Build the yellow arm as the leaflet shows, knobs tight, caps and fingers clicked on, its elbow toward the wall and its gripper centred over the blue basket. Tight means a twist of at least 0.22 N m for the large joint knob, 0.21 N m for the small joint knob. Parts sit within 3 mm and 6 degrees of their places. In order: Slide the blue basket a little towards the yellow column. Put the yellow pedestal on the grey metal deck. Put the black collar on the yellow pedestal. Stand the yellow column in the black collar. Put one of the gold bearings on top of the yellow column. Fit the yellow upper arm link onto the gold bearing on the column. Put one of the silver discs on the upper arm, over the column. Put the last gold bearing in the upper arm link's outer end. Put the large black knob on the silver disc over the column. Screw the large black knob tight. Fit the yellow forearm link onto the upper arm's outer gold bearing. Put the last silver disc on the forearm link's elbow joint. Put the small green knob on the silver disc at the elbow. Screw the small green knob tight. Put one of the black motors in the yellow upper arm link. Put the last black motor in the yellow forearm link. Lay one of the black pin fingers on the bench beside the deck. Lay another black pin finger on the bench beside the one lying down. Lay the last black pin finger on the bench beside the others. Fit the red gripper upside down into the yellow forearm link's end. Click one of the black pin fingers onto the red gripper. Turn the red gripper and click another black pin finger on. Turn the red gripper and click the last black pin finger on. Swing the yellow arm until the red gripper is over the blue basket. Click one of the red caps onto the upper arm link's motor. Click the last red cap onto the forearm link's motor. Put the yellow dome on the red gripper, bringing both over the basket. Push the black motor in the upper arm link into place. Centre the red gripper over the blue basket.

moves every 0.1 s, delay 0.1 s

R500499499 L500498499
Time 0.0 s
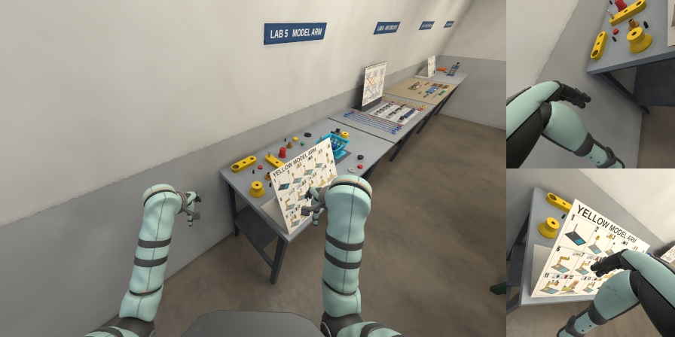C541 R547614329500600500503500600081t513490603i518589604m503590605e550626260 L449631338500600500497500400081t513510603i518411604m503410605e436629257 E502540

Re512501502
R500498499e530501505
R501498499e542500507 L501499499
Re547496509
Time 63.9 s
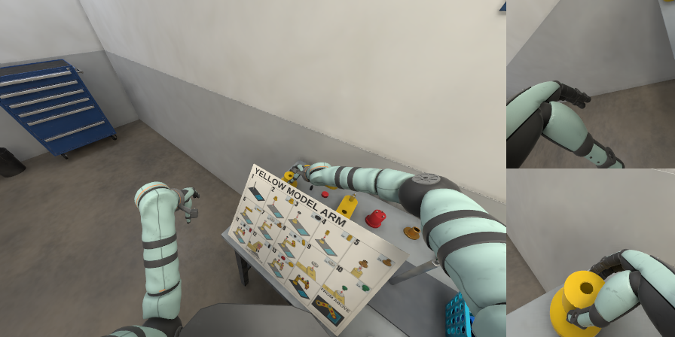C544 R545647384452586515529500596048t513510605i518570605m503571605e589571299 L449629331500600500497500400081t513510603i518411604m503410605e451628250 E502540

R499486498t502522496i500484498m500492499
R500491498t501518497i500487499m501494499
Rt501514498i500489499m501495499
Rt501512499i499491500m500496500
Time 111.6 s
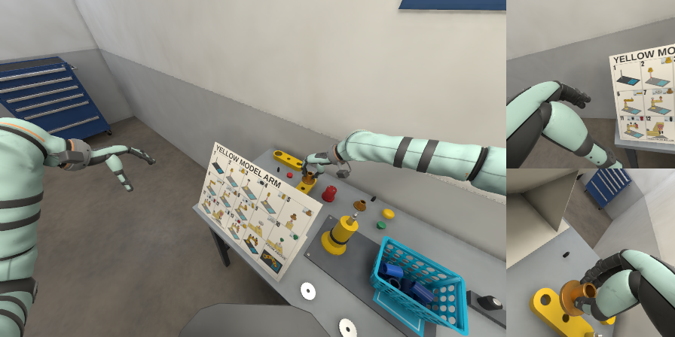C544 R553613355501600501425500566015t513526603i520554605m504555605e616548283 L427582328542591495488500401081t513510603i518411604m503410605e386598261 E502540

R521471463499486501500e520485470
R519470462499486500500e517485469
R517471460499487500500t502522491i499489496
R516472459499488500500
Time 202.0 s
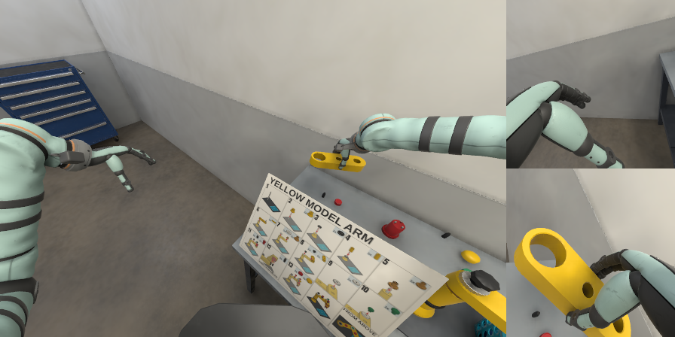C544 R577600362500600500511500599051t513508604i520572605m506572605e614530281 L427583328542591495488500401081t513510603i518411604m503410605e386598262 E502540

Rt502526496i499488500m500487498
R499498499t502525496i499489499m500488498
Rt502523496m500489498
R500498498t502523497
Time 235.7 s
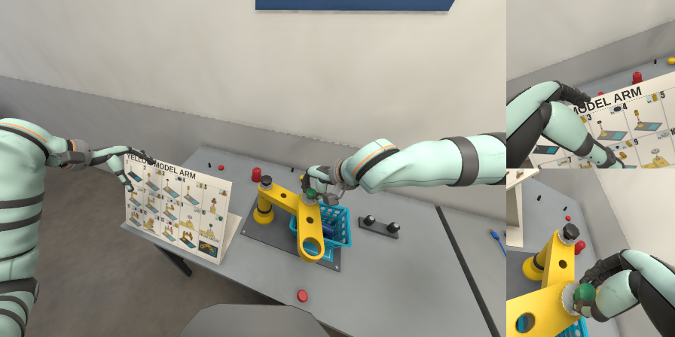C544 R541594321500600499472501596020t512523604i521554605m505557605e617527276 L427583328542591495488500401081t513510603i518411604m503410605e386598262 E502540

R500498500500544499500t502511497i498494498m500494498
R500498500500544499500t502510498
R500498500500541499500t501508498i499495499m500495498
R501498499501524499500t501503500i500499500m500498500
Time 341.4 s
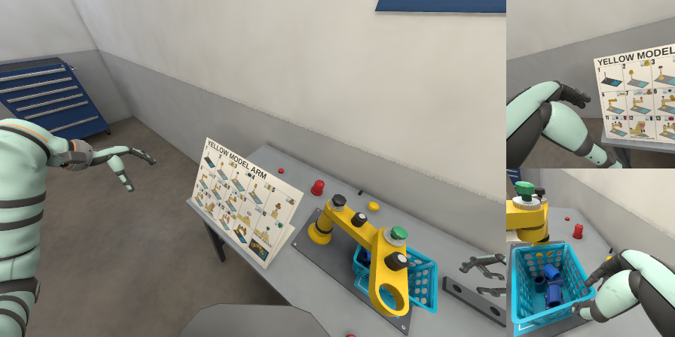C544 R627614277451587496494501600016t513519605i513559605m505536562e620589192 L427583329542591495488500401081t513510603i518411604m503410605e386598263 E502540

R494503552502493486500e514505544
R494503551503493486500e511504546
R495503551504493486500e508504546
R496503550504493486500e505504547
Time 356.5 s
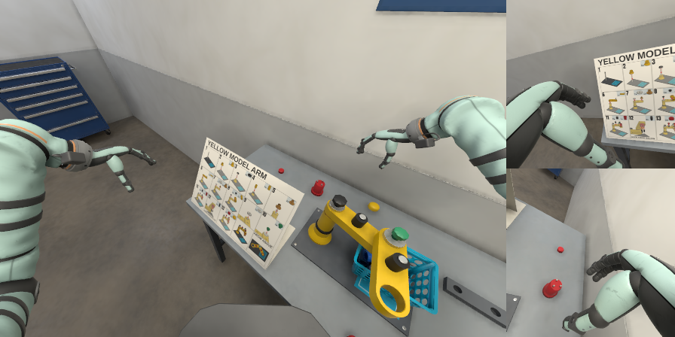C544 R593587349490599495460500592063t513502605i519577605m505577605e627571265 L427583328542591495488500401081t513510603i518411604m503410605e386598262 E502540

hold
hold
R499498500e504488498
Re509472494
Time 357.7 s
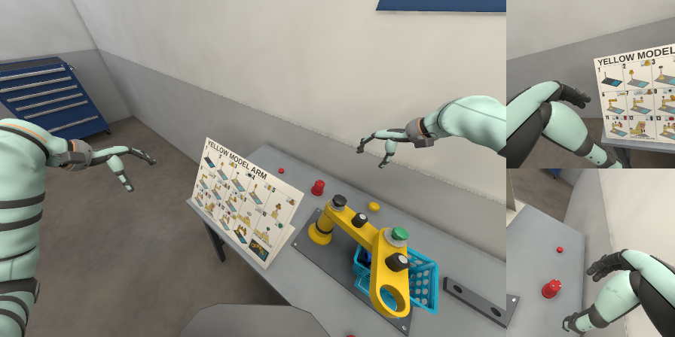C544 R592587349490599496460500592063t513502605i519577605m505577605e630544261 L427583328542591495488500401081t513510603i518411604m503410605e386598262 E502540

R500499498e496481501
Re495481502
Re494481503
hold
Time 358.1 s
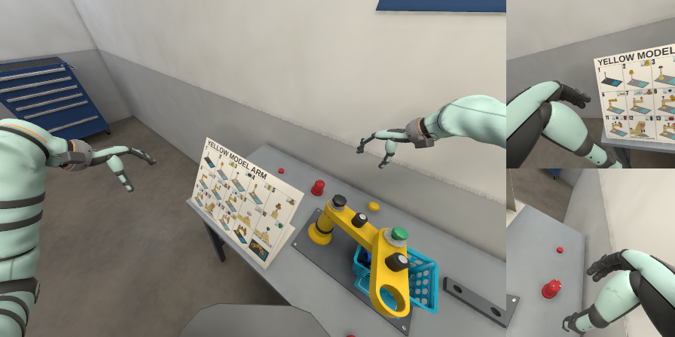C544 R592587349490599496460500592063t513502605i519577605m505577605e628535260 L427583328542591495488500401081t513510603i518411604m503410605e386598262 E502540

hold
hold
R494509505500499500500
R487521511500497499500
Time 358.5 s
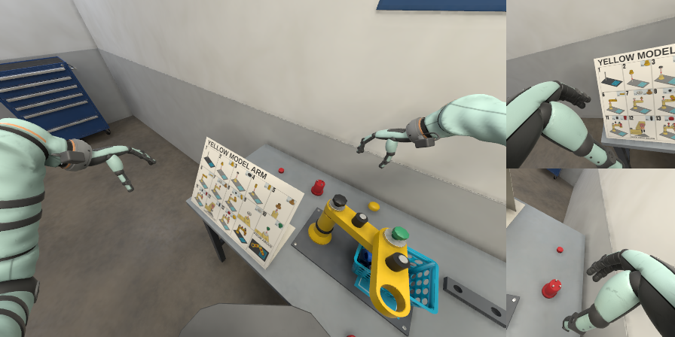C544 R592587349490599496460500592063t513502605i519577605m505577605e628532260 L427583328542591495488500401081t513510603i518411604m503410605e386598262 E502540

R483532514501494498500
R481539516502492498500e488515529
R481542517502490497500e486519531
R482542518502489496500
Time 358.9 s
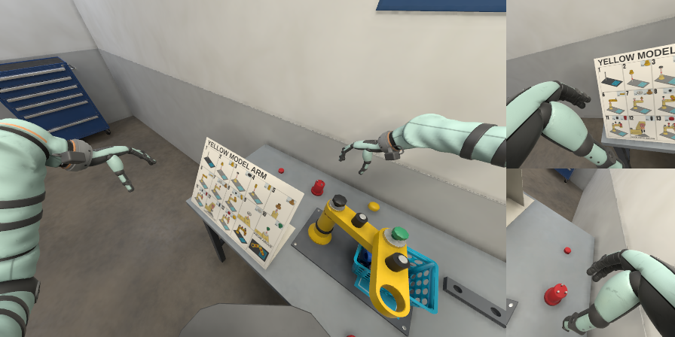C544 R585603356493600496451500587063t513502605i519577605m505577605e624538270 L427583328542591495488500401081t513510603i518411604m503410605e386598262 E502540

R485543520503489497500
R488542521503489497500
R490542522503490497500
R491540522503492498500
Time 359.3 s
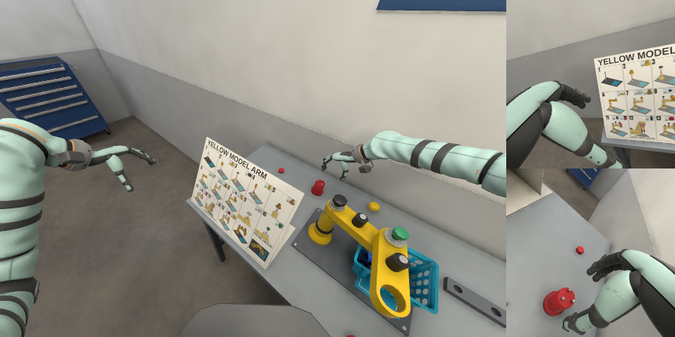C544 R579619364498600497438501579063t513502605i519577605m505577605e617551283 L427583328542591495488500401081t513510603i518411604m503410605e386598262 E502540

R493533517503495498500
R495523511502497498500
R497511505
R499503500
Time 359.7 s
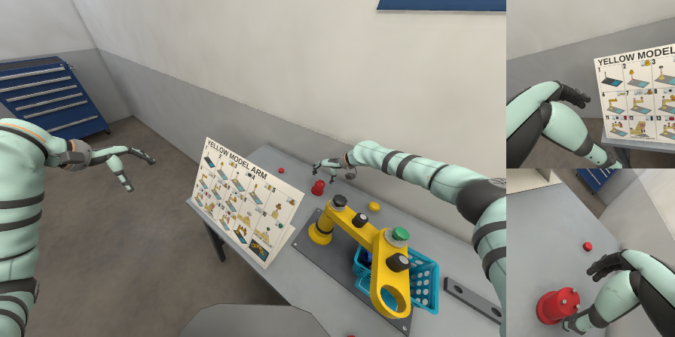C544 R576635373501600500431501572063t513502605i519577605m505577605e607565290 L427583328542591495488500401081t513510603i518411604m503410605e386598261 E502540

hold
hold
hold
hold
R500498499
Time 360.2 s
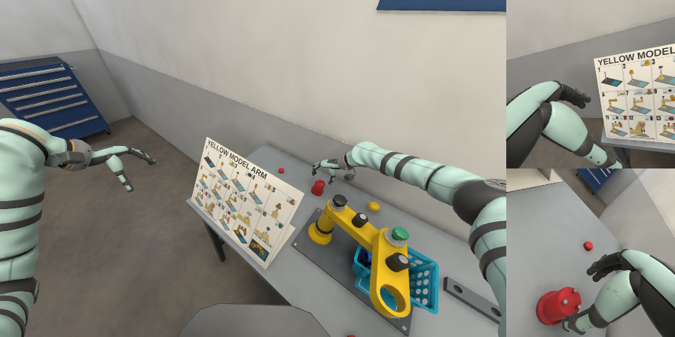C544 R576636373501600500431500573063t513502605i519577605m505577605e607565291 L427583328542591495488500401081t513510603i518411604m503410605e386598262 E502540

R500497498
hold
hold
hold
R500506498500500501500
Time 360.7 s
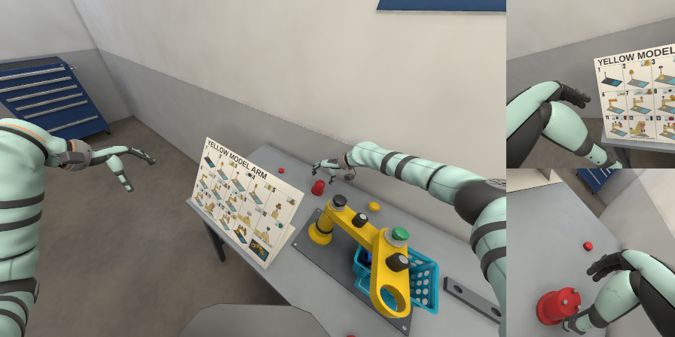C544 R576635373501600500431500573063t513502605i519577605m505577605e607565291 L427583328542591495488500401081t513510603i518411604m503410605e386598262 E502540

R501514498t500502500i500496501m500497500
R501517499t500504500i500494501m500495500
R501517498t500504500
R500515498t500504500m500497500
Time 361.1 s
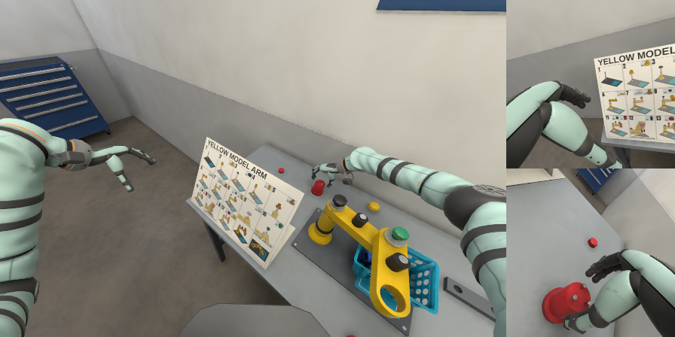C544 R576642373500600500431500573056t513504605i519573606m505574605e605569291 L427583328542591495488500401081t513510603i518411604m503410605e386598262 E502540

R500512498t500507500i500498500m500496500
R500505499t500501500i501501500m500499500
R500501499t500506499i500498499m500496499
Rt500499500i500500499m500501500e497498502
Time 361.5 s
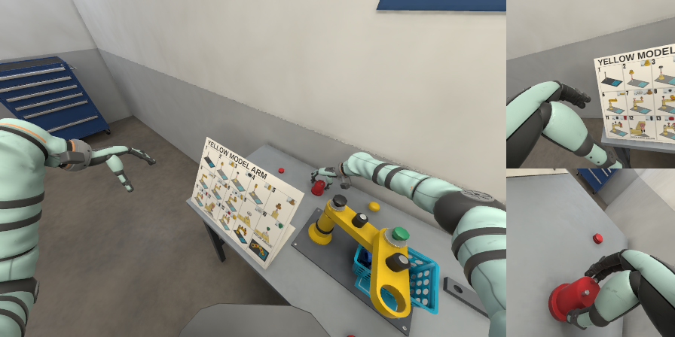C544 R576646372500600500431500573049t513509605i520571606m505570605e603574291 L427583328542591495488500401081t513510603i518411604m503410605e386598262 E502540

Rt500501500m500498500
Rt500504500i500495500m500493500
Rt500510500i500489500m500489500
Rt500505500i500497500m500499500
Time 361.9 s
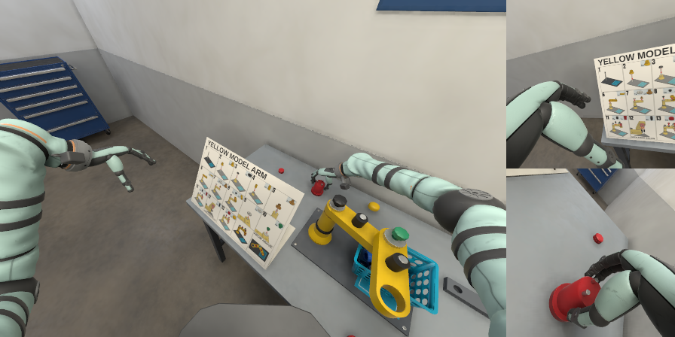C544 R576647373500600500431500573042t513512604i520568605m505565605e603573291 L427583328542591495488500401081t513510603i518411604m503410605e386598262 E502540

Rt501515497i500495499m500496498
Rt502527492i499490498m500489496
R500496499t503532489i499485497m500484494
R500485499t502522494i499488498m500487496
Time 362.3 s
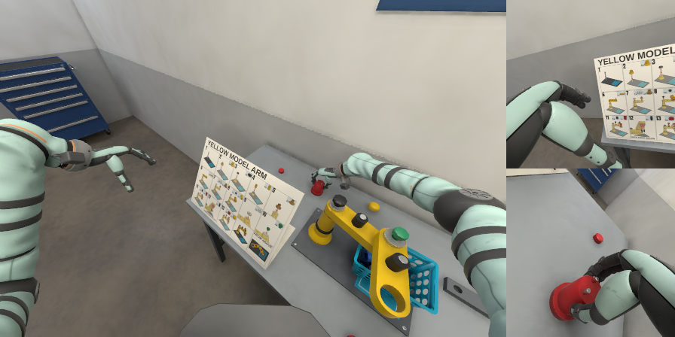C544 R576647372500600500431500573034t513518604i520564605m505565605e603573291 L427583328542591495488500401081t513510603i518411604m503410605e386598262 E502540

R500472499500501500500t501518495i499490498m500488496
R500459498500504500500t501521494i498490498
R500451498500506500500t502525492i498488498m500487496
R500456499500505501500t502528490i498486497m500485495e508469498
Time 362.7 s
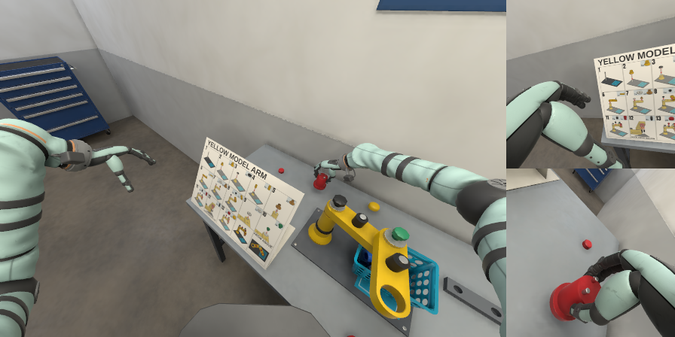C544 R576633372500600501434500575035t513517604i520564605m505565604e607565290 L427583328542591495488500401081t513510603i518411604m503410605e386598261 E502540

R500467499500504501500t502530490
R500482499t502529490i498485497
R500493499
hold
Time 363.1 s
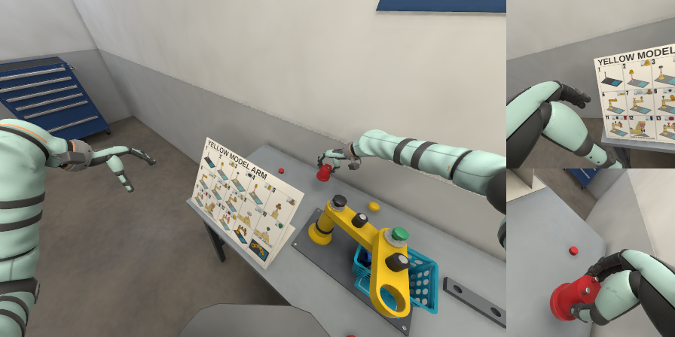C544 R577622373500600501438499579034t513517604i520563605m505565604e611554289 L427583328542591495488500401081t513510603i518411604m503410605e386598262 E502540

hold
hold
B499499494
B496498483
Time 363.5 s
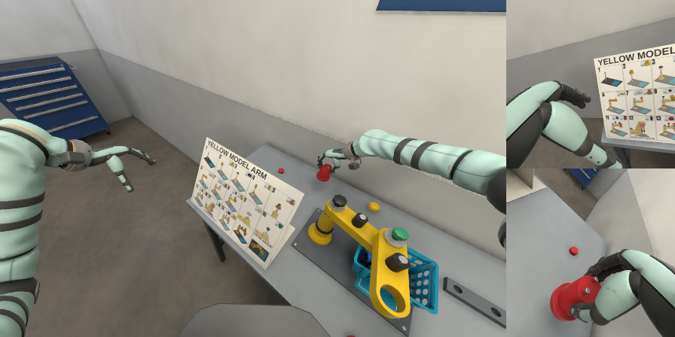C544 R576622373500600501438499578034t513517604i520563605m505565604e611554289 L427583328542591495488500401081t513510603i518411604m503410605e386598261 E502540

B493497470
R502498497500500500500 B491496459
B489495450
R501498498 B487494441
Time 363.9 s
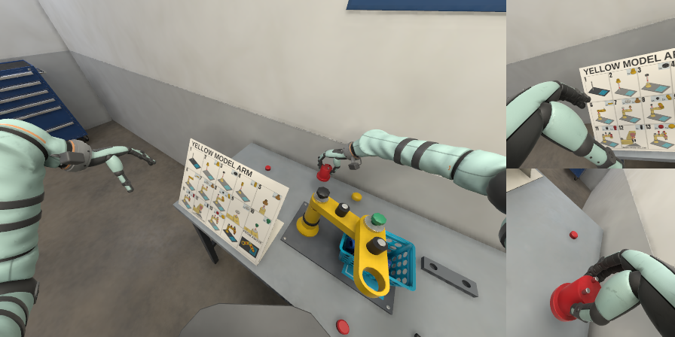C544 R577622372500600500438500578034t513517604i520563605m505565604e611554288 L427583328542591495488500401081t513510603i518411604m503410605e387598261 E502540

B485494433
B484494428
B483493426
B483493424
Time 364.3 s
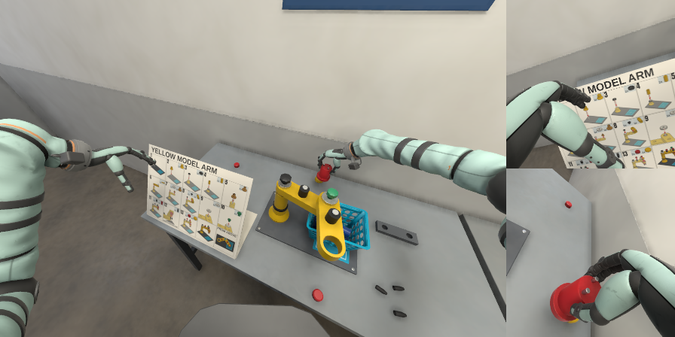C544 R576622372500600500438500578034t513517604i520563605m505565604e608554292 L427583328542591495488500401081t513510603i518411604m503410605e385598259 E502540

B484493426
B484493429
B485494434
B487495441
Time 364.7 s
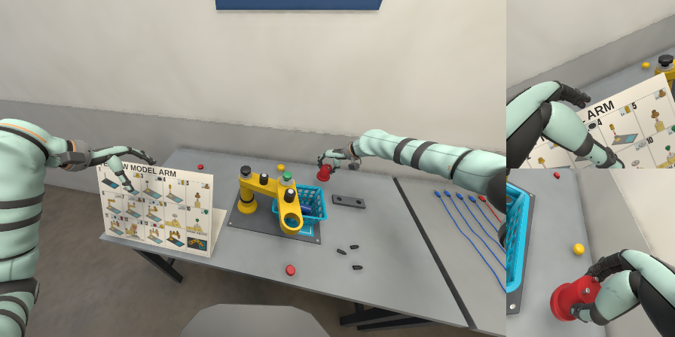C544 R576622372500600500438500578034t513517604i520563605m505565604e608554292 L427583328542591495488500401081t513510603i518411604m503410605e385598259 E502540

B489495450
B491496460
B494498472
B497499484
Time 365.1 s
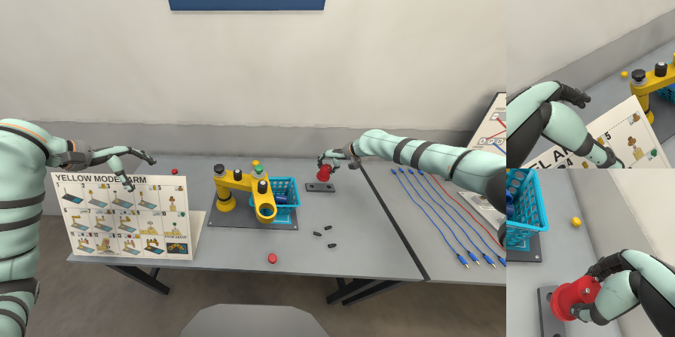C544 R576622373500600500438499578034t513517604i520563605m505565604e610554289 L427583328542591495488500401081t513510603i518411604m503410605e386598262 E502540

hold
hold
hold
hold
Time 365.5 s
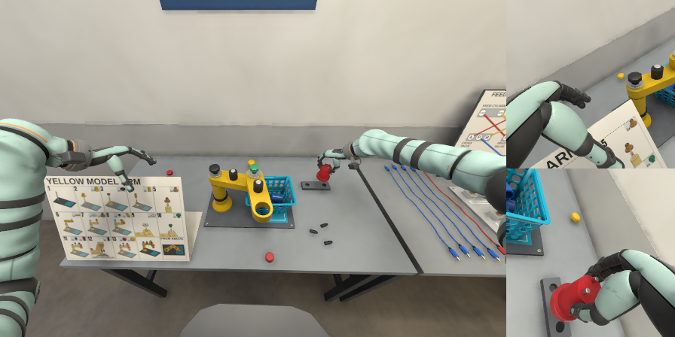C544 R576622373500600500438500578034t513517604i520563605m505565604e611554289 L427583328542591495488500401081t513510603i518411604m503410605e387598262 E502540

hold
hold
hold
hold
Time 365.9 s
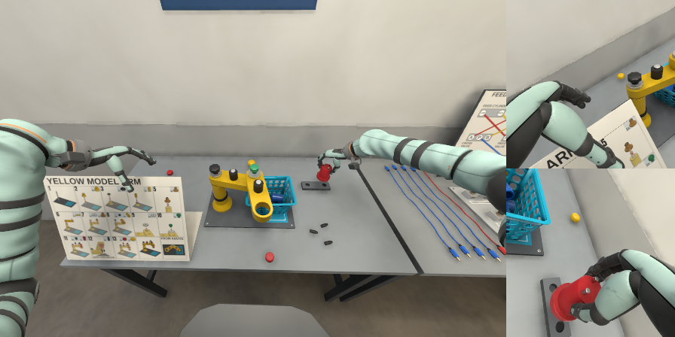C544 R576622373500600500438500578034t513517604i520563605m505565604e611554289 L427583328542591495488500401081t513510603i518411604m503410605e386598262 E502540

hold
hold
Li501500500m501500500
Li502500500
Lm502500500
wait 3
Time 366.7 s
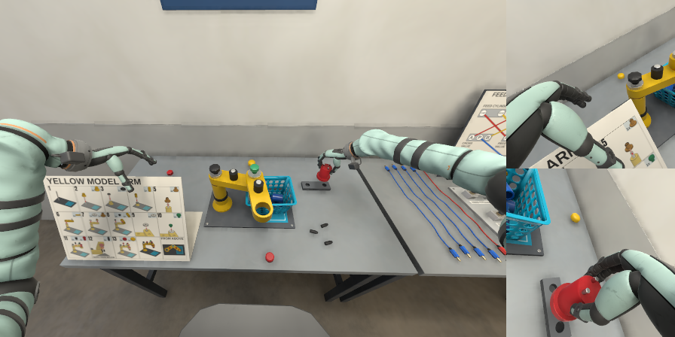C544 R576622373500600500438500578034t513517604i520563605m505565604e611554289 L427583328542591495488500401081t513510603i520411604m506410605e386598262 E502540

hold
Le498498499
Le490491494
Le485485490
Le486484491
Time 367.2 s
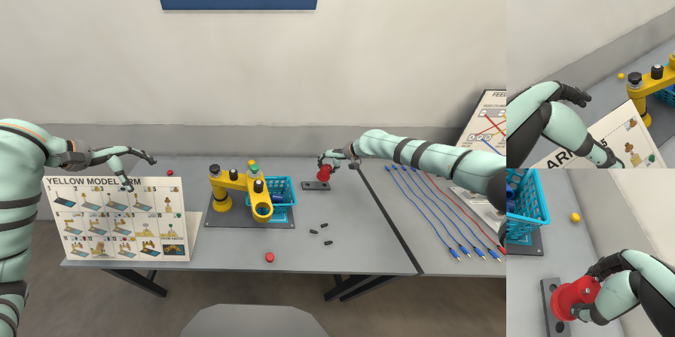C544 R576622372500600500438500578034t513517604i520563605m505565604e611554289 L427583328542591495488500401081t513510603i520411604m506410605e384596260 E502540

hold
hold
hold
R489490503499500501500 L504486499500500498500t500497501i500506501m500503500
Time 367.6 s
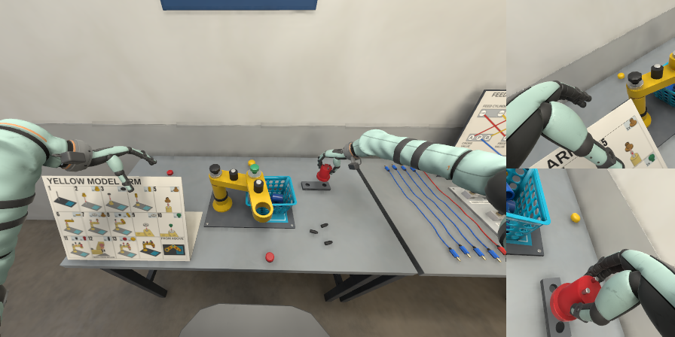C544 R576622373500600500438500578034t513517604i520563605m505565604e611554289 L427583328542591495488500401081t513510603i520411604m506410605e380592258 E502540

R477482507498501503500 L509473498500499495500t500496501i500508501m500505500
R468476511496503506500 L515469497499497489500t500496501m500505500
R462473513493505510500 L521471497498497484500t500495500m500505500
R461473514491506513500 L524476497499497483500t500496501i500501500m500501500e506502511
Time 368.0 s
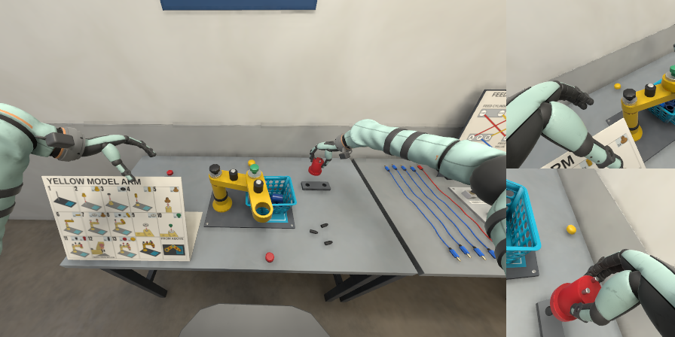C544 R565615377493600495440500580034t513517604i520563605m505565604e606553293 L433572328552585495491500400076t513506604i520419605m506415605e378587260 E502540

R463474513491506514500 L525480497499496483500t500486502i500507501m500506501e509510510
R466475510491506514500 L526484497499496482500t500497500i500502500m500502500
R468476507492506514500e477508512 L526486497500496482500t500489501i500505501m500506500
R470477503492506515500e482512508 L525488497500496482500t500505499i500496500m500500499
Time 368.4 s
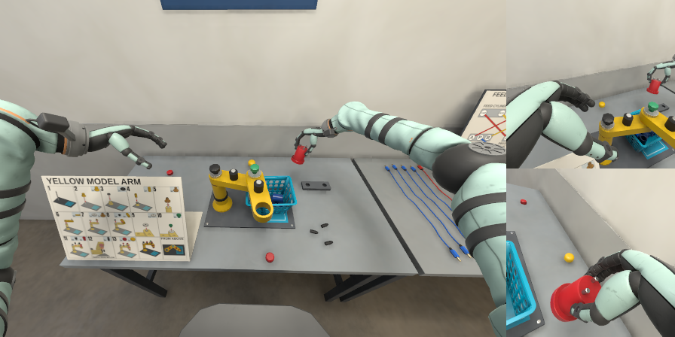C544 R550605381474595484447500585034t513517604i520563605m505565604e594552300 L443565327570571497496500400063t513497606i520423606m506420606e381589264 E502540

R472477499492507515500e488511505 L525489497500497482500m500499500
R473476495493507515500e496509502 L525490499501497483500
R474476491493506516500e502507499 L525490501501496483500t500503499i500499499
R477476487493506516500 L525490502501496482500
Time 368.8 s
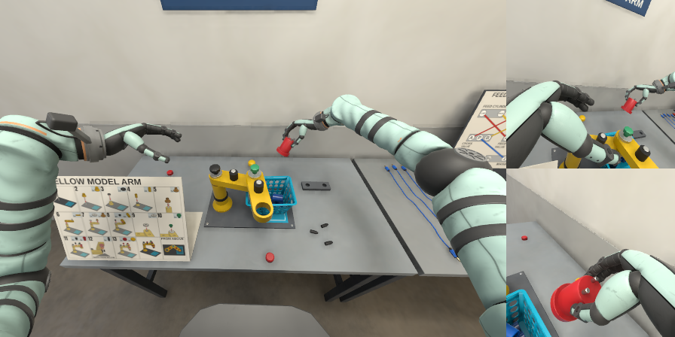C544 R535594381449582476457500590034t513517604i520563605m505565604e590556302 L456559327588547502502500400069t513501605i520419606m506420605e389597267 E502540

R479477482493506516500 L524490504501496482500
R481476478494506516500 L524491505501496483500
R482476474494506517500 L525491506501497483500e540525507
R485478470494506517500 L526494507502497482500
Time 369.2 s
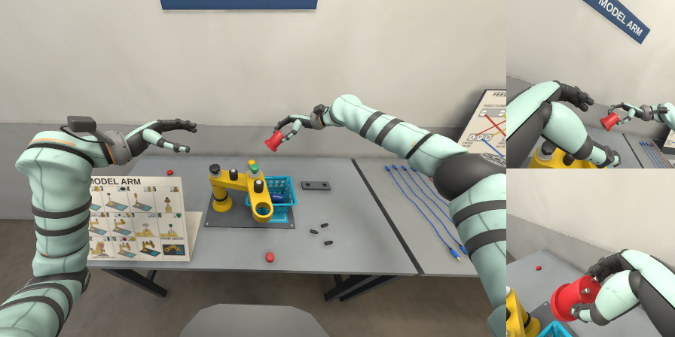C544 R524583374428565474466500594034t512517604i520563605m505565604e597557298 L467555330597522508508500400070t513502604i520420605m506420605e400607270 E502540

R487478467495506517500 L527497509502496482500
R487477463495506517500 L528505509502495483500
R487476460495506517500 L527513508503496483500e549527479
R486476458496505516500 L522524506503496483500e534525466
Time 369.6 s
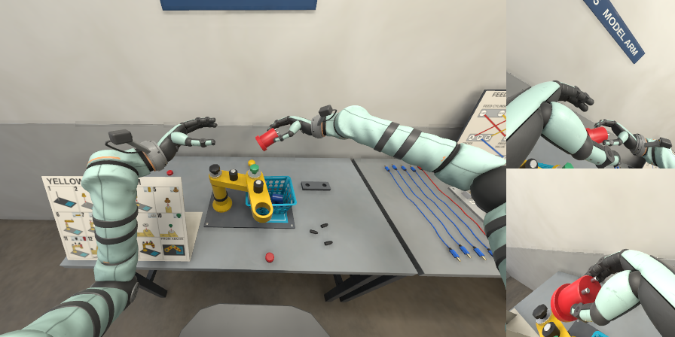C544 R517573359412542478476500597034t512517604i520563605m505565604e608556291 L479555334599495514514500401070t513502604i520419605m506420605e422619269 E502540

R485477457497504513500 L515533504502496484500e517520460
R487480464499502508500 L507532502502497489500e500512467
R490485475499500504500 L502525500501498495500e489504479
R493492487 L500514500500499498500
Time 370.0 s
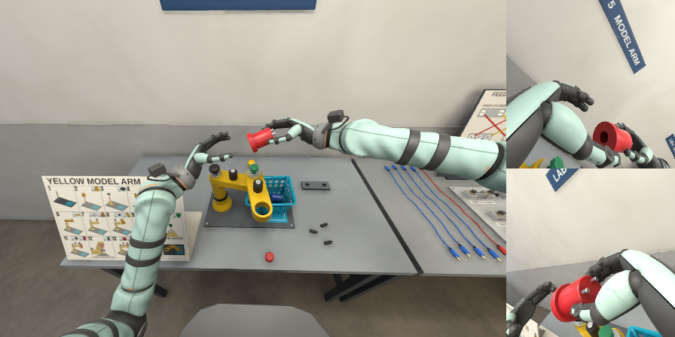C544 R512564344405527482482500598034t512517604i520563605m505565604e615548285 L485567337595475518519500402070t513502604i520419605m505420605e430627254 E502540

R497498495500500500500 L499504500
R500499499
R500498499500499500500
Rt504529489m500485496
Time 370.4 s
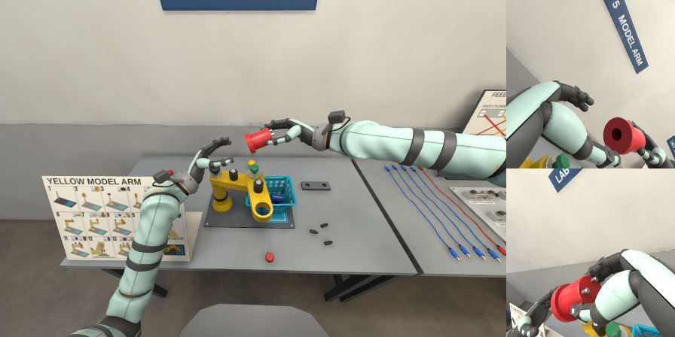C544 R511563342405526482482500598034t512517604i520563605m505565604e615544283 L485570337595474518519500402070t513502604i520419605m505420605e428628251 E502540

hold
hold
hold
hold
R499499499
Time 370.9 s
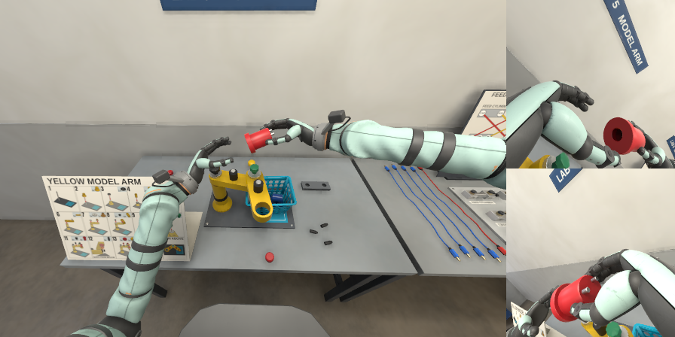C544 R511563342405526482481500598034t513518604i520564605m505565605e615545284 L485570337595474518519500402070t513502604i520419605m505420605e428628251 E502540

hold
R499498498
hold
hold
L510497501500500499500e506500505
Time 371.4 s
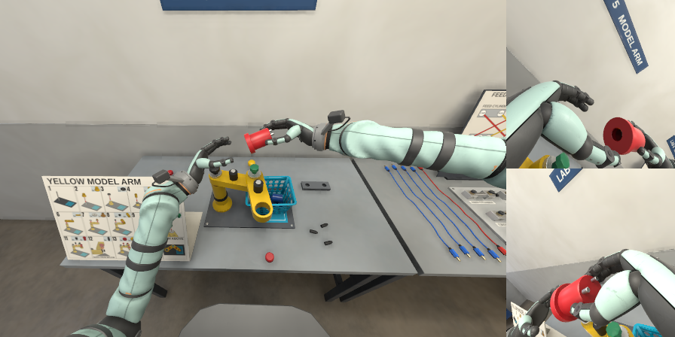C544 R511563342405526482481500598034t513518604i520564605m505565605e615545284 L485570337595474518519500402070t513502604i520419605m505420605e428628251 E502540

L520495502500499498500e514501508
L523494503500498497500e517500508
L522493503t500497500i500503500m500502500e516499509
L519493502t500495501e511498510
